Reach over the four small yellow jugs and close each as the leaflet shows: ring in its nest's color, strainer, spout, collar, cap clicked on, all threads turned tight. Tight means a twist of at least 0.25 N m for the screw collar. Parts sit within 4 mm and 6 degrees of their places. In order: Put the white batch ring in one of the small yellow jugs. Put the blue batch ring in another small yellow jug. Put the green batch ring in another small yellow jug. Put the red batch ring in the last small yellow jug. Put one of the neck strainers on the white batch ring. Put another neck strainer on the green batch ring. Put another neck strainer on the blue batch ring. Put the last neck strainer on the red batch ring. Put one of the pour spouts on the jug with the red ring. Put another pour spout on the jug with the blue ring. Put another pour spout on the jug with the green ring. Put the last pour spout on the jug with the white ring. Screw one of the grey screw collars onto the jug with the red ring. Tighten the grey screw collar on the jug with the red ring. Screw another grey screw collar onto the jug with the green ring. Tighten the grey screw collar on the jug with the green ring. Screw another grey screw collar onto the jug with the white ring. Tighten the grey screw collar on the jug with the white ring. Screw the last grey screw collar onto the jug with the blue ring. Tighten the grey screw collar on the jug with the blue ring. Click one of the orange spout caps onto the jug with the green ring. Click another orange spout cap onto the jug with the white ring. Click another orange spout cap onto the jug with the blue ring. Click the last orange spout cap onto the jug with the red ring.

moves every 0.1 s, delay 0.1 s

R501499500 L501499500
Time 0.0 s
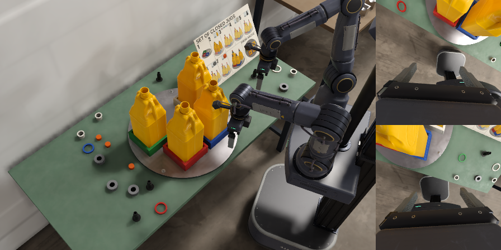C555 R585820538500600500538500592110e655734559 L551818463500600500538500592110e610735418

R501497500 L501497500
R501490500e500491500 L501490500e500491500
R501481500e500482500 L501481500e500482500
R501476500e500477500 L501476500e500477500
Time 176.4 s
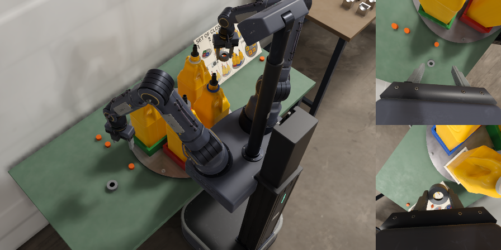C555 R544825581500600500402500480049e604728547 L435851468500600500593500464069e476731448

R482444498500480500500 L473544477500480500500
R480446496500480500500 L474544477500480501500
R475450494499480500500 L476543478501481501500
R471454491500481500500 L479544479501481501500
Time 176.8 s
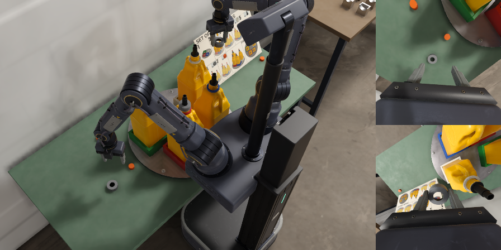C555 R536802580500600500412500452049e604727545 L424870459500600500600500492069e459745452

R463464487500481500500 L485540484500481500500
R457473483500480500500 L491535489500481500500
R459487483500480500500 L496523495500487501500
R465497485500481500500 L499513498500492501500
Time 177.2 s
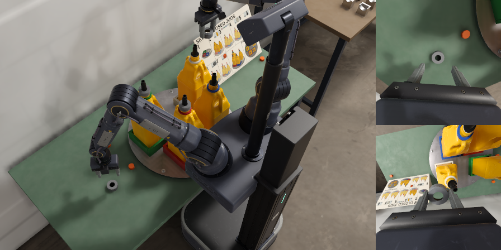C555 R518788573500600500432500427049e594730552 L418887453500600500598500519069e450757452

R478503489500486501500 L501504500
R489504495500492501500
R497502498
R500501499
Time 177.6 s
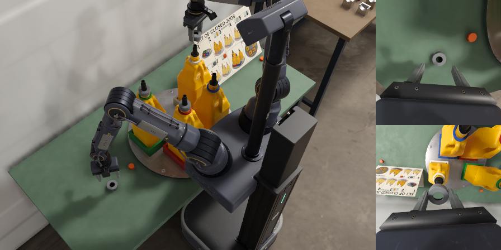C555 R512789570500600500443500418049e589731555 L418888453500600500597500522069e449758453

R501500500500500500500
hold
hold
hold
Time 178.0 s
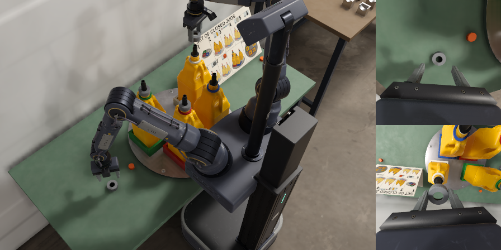C555 R512790570500600500443500418049e589732555 L418888453500600500598500522069e449758453

R502500500 L501499500
R503500501 L501499501
hold
hold
hold
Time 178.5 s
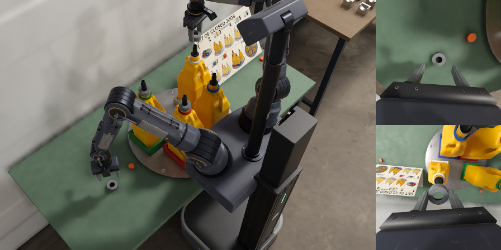C555 R512790571500600500443500418049e589731555 L418888453500600500598500522069e449757453

R501499499
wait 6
R501515499500492500500 L502514500
R501530498500484500500 L502529499e486525505
R501535498500480500500 L502541499
R501530499500480501500 L501541500
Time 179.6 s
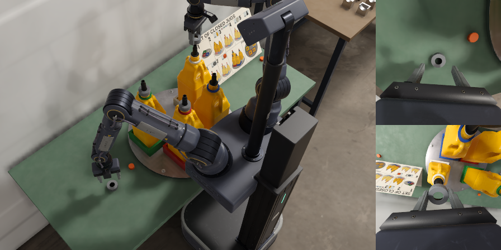C555 R512798570500600500455500411049e589733557 L418896453500600500598500522069e445766454

R502524499500481500500e500510515 L502531499
R502521499500481500500e502523530 L501519499
R502518500500482500500e504535542 L501509500
R502517501500484500500e503543545
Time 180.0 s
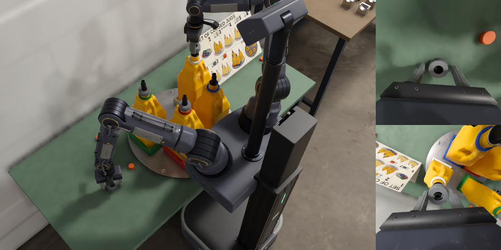C555 R512808570500600500482500402049e590741568 L418908453500600500598500522069e441775454

R501513501500490501500e501532531
R501511500
R501509499
R501508499
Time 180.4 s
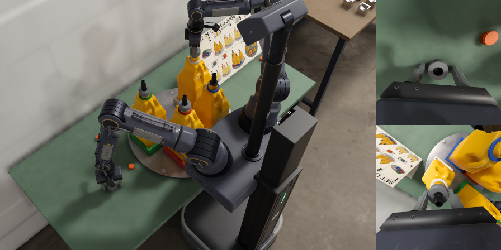C555 R512813570500600500494500400049e590749576 L419908453500600500598500522069e441774454

hold
R501501500
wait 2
R501501500
R501502500500504500500
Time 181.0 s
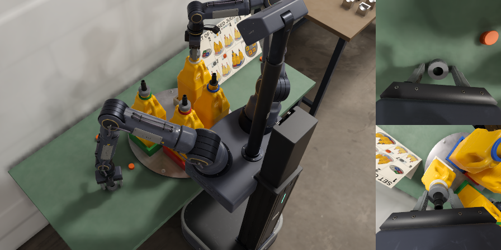C555 R512815570500600500493500400049e590750576 L418908453500600500598500522069e441774454

R501502499500522500500
R501502500500543500500
R501502500500555500500
R501502500500559500500
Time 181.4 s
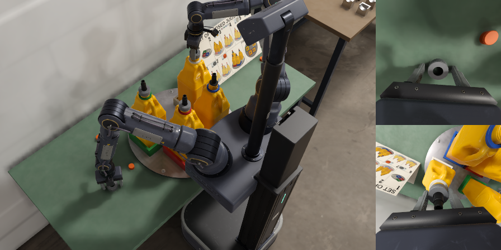C555 R512815570500600500456500410049e590746573 L419908453500600500598500522069e441775454

R502502500500559500500e497490489 L500499500
R502502500500559500500
R502502500500559500500
R502502500500558500500
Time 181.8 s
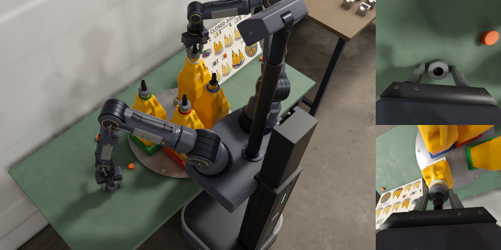C555 R512816570500600500404500472049e589741568 L418908453500600500598500522069e441775454

R502502500500557500500
R502502500500558500500
R502502500500557500500
R502502500500559500500e497494493
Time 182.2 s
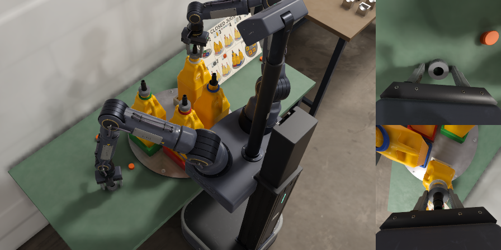C555 R512816570500600500413500549049e587737563 L418908453500600500598500522069e441775454

R502502500500559500500
R502502500500557500500
R502502499500558500500
R502502499500558500500
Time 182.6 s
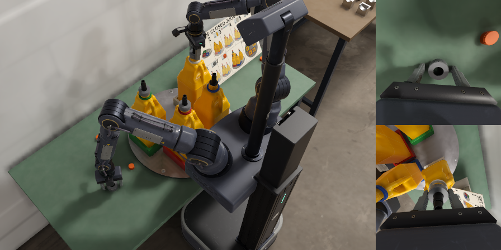C555 R512816570500600500477500597049e586734559 L418908453500600500598500522069e441775454

R502502499500559500500
R502502499500558500500
R502502499500558500500
R502502499500558500500
